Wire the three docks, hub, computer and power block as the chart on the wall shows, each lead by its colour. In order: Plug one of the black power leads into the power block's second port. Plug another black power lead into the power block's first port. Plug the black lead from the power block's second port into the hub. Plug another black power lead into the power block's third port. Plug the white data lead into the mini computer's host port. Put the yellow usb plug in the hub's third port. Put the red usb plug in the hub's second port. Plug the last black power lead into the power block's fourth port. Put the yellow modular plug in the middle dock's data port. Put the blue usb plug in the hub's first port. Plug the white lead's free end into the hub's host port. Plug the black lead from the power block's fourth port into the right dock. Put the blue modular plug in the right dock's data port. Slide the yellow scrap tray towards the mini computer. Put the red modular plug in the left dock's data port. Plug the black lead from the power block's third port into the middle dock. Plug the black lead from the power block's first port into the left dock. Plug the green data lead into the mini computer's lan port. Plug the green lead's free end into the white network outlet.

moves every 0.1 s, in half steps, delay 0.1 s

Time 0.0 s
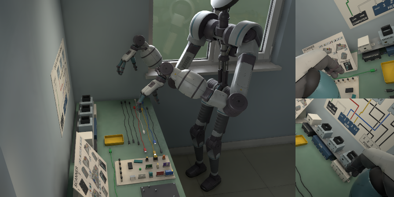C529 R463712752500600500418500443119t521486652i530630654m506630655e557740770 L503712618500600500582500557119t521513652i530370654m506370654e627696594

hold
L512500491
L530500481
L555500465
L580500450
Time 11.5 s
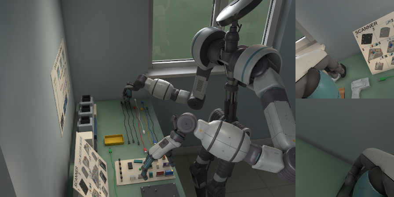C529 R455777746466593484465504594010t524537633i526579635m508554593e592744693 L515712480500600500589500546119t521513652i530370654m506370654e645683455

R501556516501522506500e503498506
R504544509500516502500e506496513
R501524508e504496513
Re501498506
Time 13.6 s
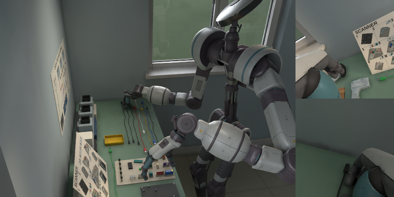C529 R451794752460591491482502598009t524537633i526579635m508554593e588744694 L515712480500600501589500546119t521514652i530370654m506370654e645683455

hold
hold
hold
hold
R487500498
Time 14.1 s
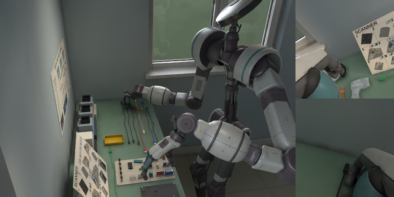C529 R451794752460591490482503598009t524537633i526579635m508554593e588744694 L515712480500600501589500546119t521514652i530370654m506370654e645683455

R475500496
R460500493
R452500493
R450500491
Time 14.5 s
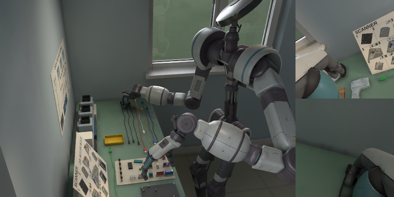C529 R447794751460591490482503598010t524537633i526579635m508554593e584744694 L515712480500600500589500546119t521514652i530370654m506370654e645683455

R452500493
R460500493
R471498495
R487494498
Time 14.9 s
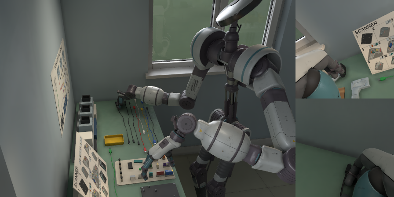C529 R437794750460591490482503598009t524537633i526579635m508554593e575743693 L515712480500600500589500546119t521513652i530370654m506370654e645683455

R502486500
R512476498e514500508
R515470493e518500507
R509476494
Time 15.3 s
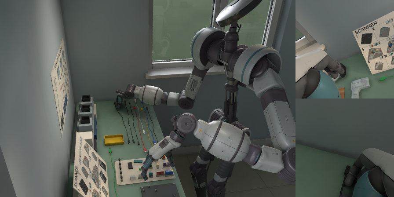C529 R437792749460591490482503598010t524537633i526579635m508554593e574743693 L515712480500600500589500546119t521514652i530370654m506370654e645683455

hold
hold
hold
R495490507500510500500
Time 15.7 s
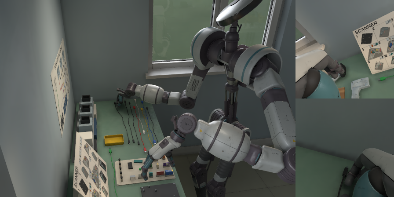C529 R438789749460591490482503598010t524537633i526579635m508554593e576743693 L515712480500600501589500546119t521514652i530370654m506370654e645683455

R490480514500522500500
R488478512500536500500
R491486508500546500500
R493494505500552500500e431500444
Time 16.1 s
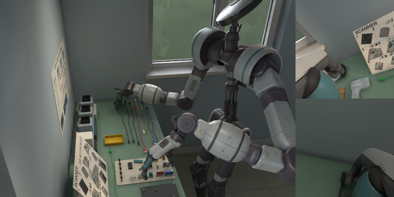C529 R437786751459591496496503600010t524537633i526579635m508554593e570743689 L515712480500600500589500546119t521513652i530370654m506370654e645683455

R493496505502556498500e424494449
R493498505502558498500e418486452
R492498503502558500500
R492498503502558500500
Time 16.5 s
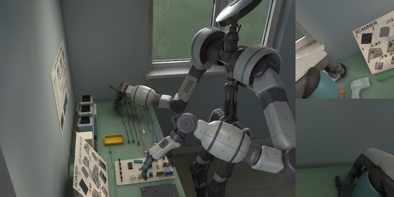C529 R436785753460591510533504594010t524537633i526579635m508554593e556742678 L515712480500600500589500546119t521514652i530370654m506370654e645683455

R494502503500558498500
R492500503500558498500
R492500503500558498500
R493502505502558498500
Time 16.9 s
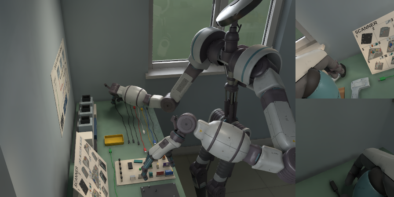C529 R435785754466591525567504574010t524537633i526579635m508554593e539736671 L515712480500600500589500546119t521513652i530370654m506370654e645683455

R491502506502558498500
R491502506500558498500
R489502506500556500500
R489504508500550500500
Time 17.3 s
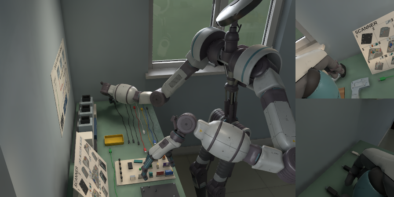C529 R434785756479591536590504542010t524537633i526579635m508554593e521725672 L515712480500600500589500546119t521514652i530370654m506370654e645683455

R489508508500542498500
R490514510498530498500
R488518512498518498500
R492514510498510500500
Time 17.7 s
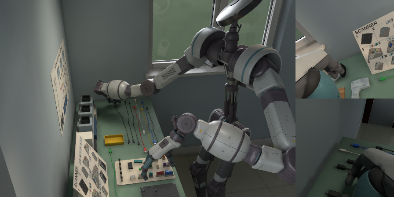C529 R432787758491591541599504514010t524537633i526579635m508554593e505709680 L515712480500600500589500546119t521514652i530370654m506370654e645683455

hold
hold
hold
hold
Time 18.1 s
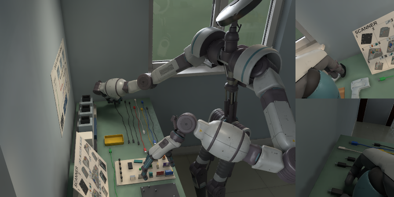C529 R431789759493591541599504509010t524537633i526579635m508554593e501703684 L515712480500600500589500546119t521514652i530370654m506370654e645683455

hold
R501502504
R503504506500498500500
R504506509
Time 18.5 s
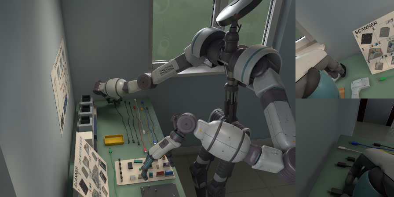C529 R431789759493591541599504509010t524537633i526579635m508554593e501703684 L515712480500600500589500546119t521514652i530370654m506370654e645683455

R503508508500498500500
R502506510500498500500
R501508508
R501508508
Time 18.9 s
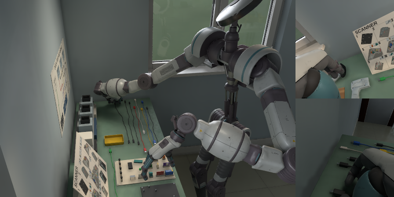C529 R432791761492591541599504511010t524537633i526579635m508554593e502703686 L515712480500600501589500546119t521514652i530370654m506370654e645683455

R499508508
R499510508500498500500
R500508510
R499512506
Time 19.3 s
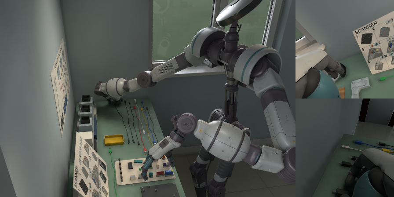C529 R432792763492591541599504511010t524537633i526579635m508554593e501701689 L515712480500600501589500546119t521513652i530370654m506370654e645683455

R497510507
R499510504
R502512502
R502510500
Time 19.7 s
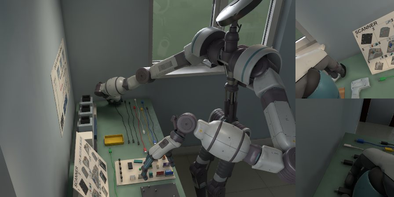C529 R431794764492591541599504512009t524537633i526579635m508554593e498695693 L515712480500600500589500546119t521513652i530370654m506370654e645683455

R498500500e500500500
Re503510493
hold
hold
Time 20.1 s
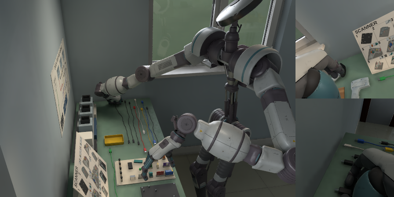C529 R431795764492591541599503512009t524537633i526579635m508554593e497693694 L515712480500600501589500546119t521514652i530370654m506370654e645683455

Ri499501501
hold
Rt500503500i500497500e496486509
R500502500t500505500i501495500e491474516
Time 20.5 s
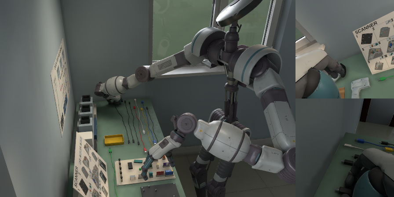C529 R431794764492591541599504512009t524537633i526579635m508554593e497693694 L515712480500600501589500546119t521514652i530370654m506370654e645683455

R500504500e493476516
Rt500503500i501495500e497492507
Ri500496500
Rt499502500i500496500
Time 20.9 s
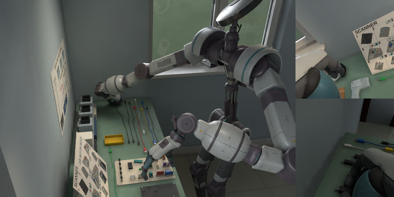C529 R431795764492591541599504512002t525542633i527574635m508554593e496689697 L515712480500600501589500546119t521513652i530370654m506370654e645683455

Rt500498500i499500500e505510493
Rt500504498i501495498m500500498e508520486
R498498498t501511494i502489494m501499496
R498492498t502516492i503485492
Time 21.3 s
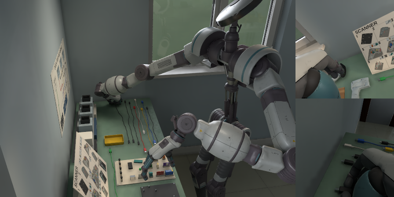C529 R431795764492591540599504512000t525543632i527571635m508554591e497691696 L515712480500600501589500546119t521514652i530370654m506370654e645683455

R496482501t501511495i502489494m500500496
R502476500t501509497i502491496m500500496
R500468502m500500496
R502468498t501507497i502492496m500500496
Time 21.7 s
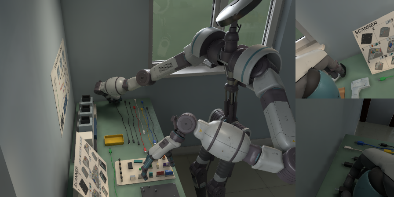C529 R431791764492591540599504512000t524544632i527571635m509554586e499698690 L515712480500600500589500546119t521514652i530370654m506370654e645683455

R500472500t501506497i501493496m500500496 L500500500
Rt501507497i501492496m500500496
Ri501493496m500500497
Rt501506498m500501497
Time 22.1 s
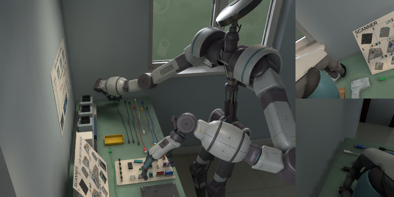C529 R431786764492591540599504512000t525544632i528571635m509554581e502703686 L515712480500600500589500546119t521514652i530370654m506370654e645683455

R500500500
R500486500m500502499
R500462500
R502432489
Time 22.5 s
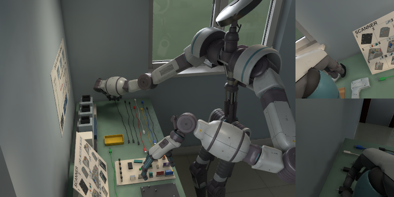C529 R431785764492591540599504512000t525544632i528571635m509556579e502704685 L515712480500600500589500546119t521514652i530370654m506370654e645683455

R505408473t501507497i501492496
R507390458500498500500t501509496i501490495e513534428
R506376456500494500500t502511495i502489494e495514405
R507370462502490498500t502513494i503487493e487498405
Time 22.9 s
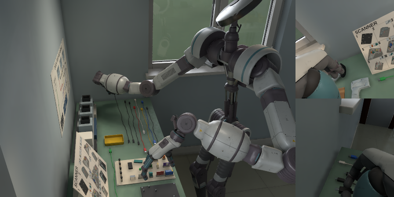C529 R432765758490591540599505513000t524544632i527571635m509556579e505711675 L515712480500600500589500546119t521514652i530370654m506370654e645683455

R507368472502488498500t502514493i503486492e490496433
R507366480504484497500t502516492i502484490e497498462
R506366489502482498500e498498480
R501368484502478498500t502517492i501483490
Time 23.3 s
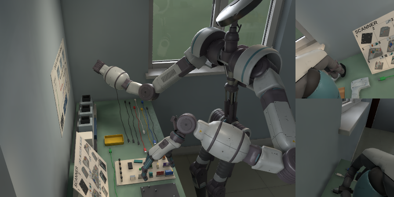C529 R433738752486591539597505524000t525544632i530571635m509556579e504711660 L515712480500600501589499546119t521513652i530370654m506370654e645683455

R500376480502474498500
R494420467502464498500
R488490455504454497500
R482560448503448495500
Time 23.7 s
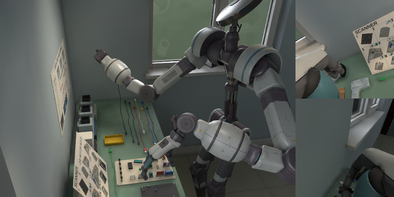C529 R432717747479591535590504544000t524544633i528571636m509556579e504712656 L515712480500600500589500546119t521514652i530370654m506370654e645683455

R480596449503450495500
R479604451504452497500
R479610451504452499500
R479610451504450501500
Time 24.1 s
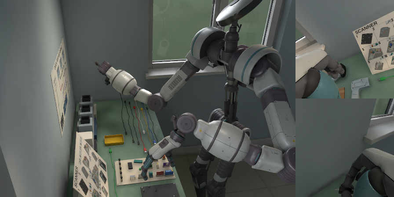C529 R428736737470591528569500572000t524544633i528571636m509556579e518724650 L515712480500600500589500546119t521514652i530370654m506370654e645683455

R479610451502450502500e586554494
R479610451502452500500e582550503
R479610451502452500500e579544508
R475612452502452502500e582542538
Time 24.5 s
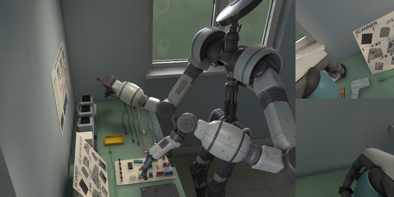C529 R423758726463591519542498591000t524544633i528571636m509556579e534735648 L515712480500600501589500546119t521514652i530370654m506370654e645683455

R471610452503452504500e584538592
R469604463502456502500e571526621
R467596478500462502500e540510598
R465574486498472502500e512500553
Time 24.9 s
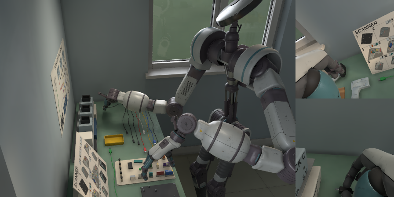C529 R417779717459591509512495599000t524544633i528571636m509556579e549742663 L515712480500600501589500546119t521514652i530370654m506370654e645683455

R470554491498480502500
R481534495498488500500
R492516499
hold
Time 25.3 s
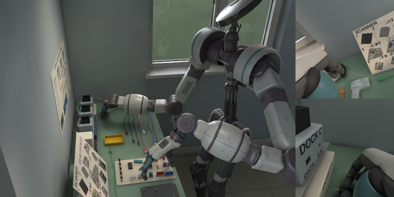C529 R411789715458591504500496600000t524544633i528571636m509556579e550741670 L514712480500600501589500546119t521514652i530370654m506370654e645683455

Rt504513494i502486491m500500499
Rt504509497i501489494m500500498
Rt504507497i501491495m500500499
hold
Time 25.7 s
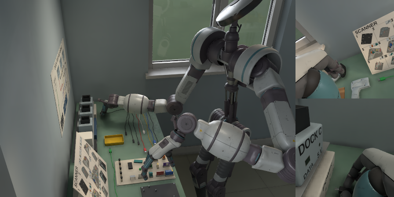C529 R411789715458591503499496600000t525544633i527571635m509556578e550741670 L515712480500600500589500546119t521514652i530370654m506370654e645683455

R498502500t501508497
hold
hold
hold
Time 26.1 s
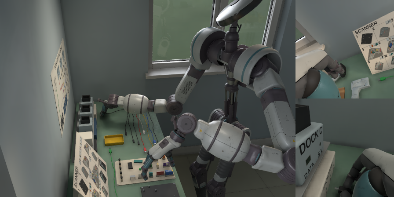C529 R411789715458591503499496600000t526543633i527571635m509556578e549741670 L515712480500600500589500546119t521513652i530370654m506370654e645683455

R493498497502486498500
R487496494502474498500
R485496495500478498500m500500501
R485498497t501511495i502489494
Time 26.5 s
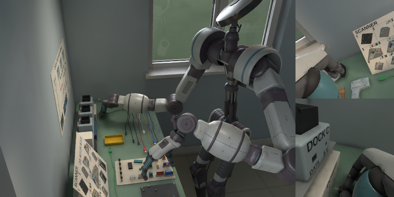C529 R409789715459591500489495599000t526543633i527571635m509556578e550741672 L515712480500600501589500546119t521513652i530370654m506370654e645683455

R485498497t501510496i502490495
R487500496t501508497i501492496
R491500498
R493500497
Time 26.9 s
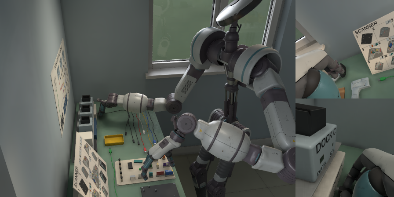C529 R407789714459591498487496599000t525544633i527571636m509556579e548740673 L515712480500600500589500546119t521514652i530370654m506370654e645683455

Ri502491495
R496500499t501510496i502489494
R496500499t502512495i503488493
Rt502514494i503486492
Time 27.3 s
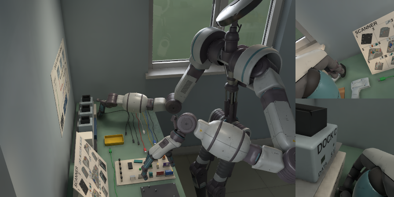C529 R406789714459591498487496599000t525544633i527571635m509556579e548740673 L515712480500600500589500546119t521514652i530370654m506370654e645683455

Rt502516492i503484490
R493500495t502516492i502482489
R487500494
R484500493t503516492
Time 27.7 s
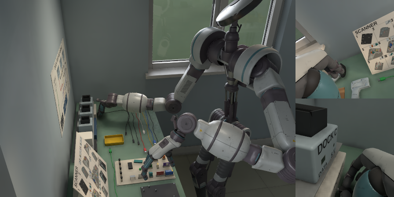C529 R406789714459591498487496599000t525545633i529571636m509556579e547740673 L515712480500600500589500546119t521514652i530370654m506370654e645683455

R482500491
hold
hold
hold
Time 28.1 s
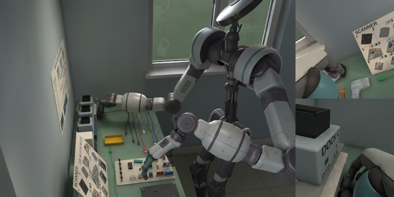C529 R405789714459591498487496599000t523545633i529571636m509556579e546739673 L515712480500600500589500546119t521514652i530370654m506370654e645683455

hold
hold
R491500494
hold
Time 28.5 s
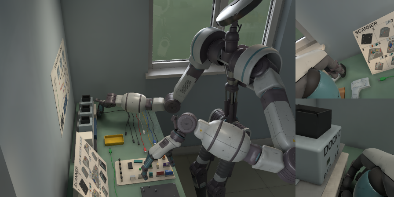C529 R404789714459591498487496599000t523545633i529571636m509556579e545739673 L515712480500600500589500546119t521514652i530370654m506370654e645683455

R495500495t503509496i500488493
R500500498t501502499i500498499
R504500499t500499500i501500500
R504502501i502500500
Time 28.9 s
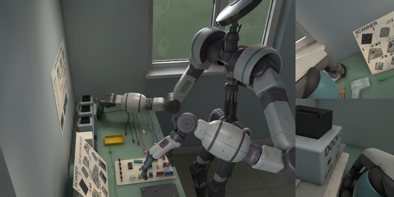C529 R404788713459591498487496599000t523544633i528572636m509556579e545739673 L515712480500600500589500546119t521514652i530370654m506370654e645683455

R506500501500500502500t500499500i501500500
R513498504i500501499
R521500504500502500500t500497499i500503499
R523502504500504500500
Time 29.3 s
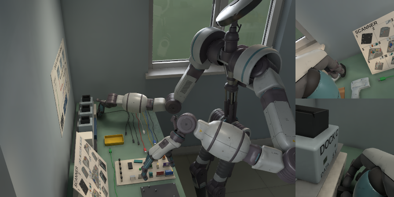C529 R406788714458591498487496599002t524543633i529573636m509556579e547740673 L515712480500600501589500546119t521514652i530370654m506370654e645683455

R521504502
R513504502t500500501i498501500m500499506
Rm500500507
Rt501501501i498500500m500500507
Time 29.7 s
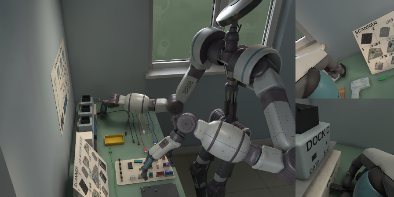C529 R410789715458591499489496599005t523540633i528576635m509555582e551741673 L515712480500600501589500546119t521514652i530370654m506370654e645683455

Rm500500507
R498500500t500503500i499497500m500499508
R496500501500502498500t500505500i500495500
R494500501i500495500
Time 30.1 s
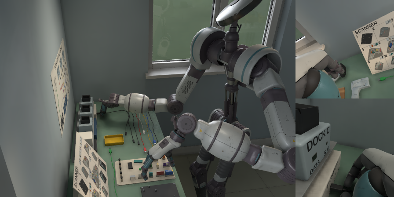C529 R409789715458591499489496599002t524542633i527574635m509555592e551741673 L515712480500600501589500546119t521514652i530370654m506370654e645683455

Rt500504500i500495500
R498502500t500498500i500495500
R496502499t501501499i501498499
R493500497t502508495i502493495m500500497
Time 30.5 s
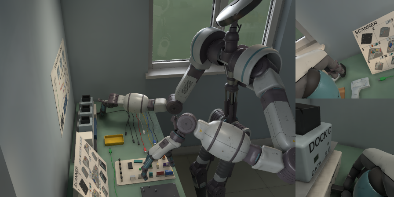C529 R409789715459591499490496599000t524544634i527569636m509555593e549741672 L515712480500600501589500546119t521513652i530370654m506370654e645683455

R491500496t503515492i503488492m500499496
R489498494t503517491i503485491e491496506
R486498492t503518491i502483490m500500496
R485498495m500500496
